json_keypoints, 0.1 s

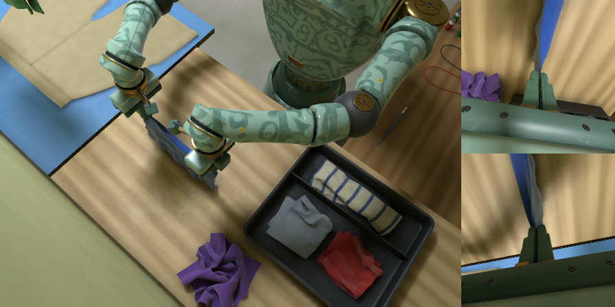R 634 -153 136, -1 3 -100, 100 -1 -1, 2. L 633 74 137, -1 0 -100, -100 1 1, 2. Base. Camera 855 307 933, -32 -26 -91, -65 76 1
{"right": {"points": [634.4, -156.3, 256.4, 622.4, -153.0, 136.6, 644.8, -153.2, 136.4]}, "left": {"points": [634.4, 73.2, 257.3, 622.2, 73.7, 137.4, 644.5, 73.6, 137.2]}, "base": [0.0, 0.0, 0.000]}

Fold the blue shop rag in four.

{"right": {"points": [634.5, -156.4, 256.4, 622.9, -153.0, 136.5, 644.4, -153.3, 136.3]}, "left": {"points": [634.5, 73.2, 257.2, 623.3, 73.8, 137.3, 643.3, 73.7, 137.1]}}
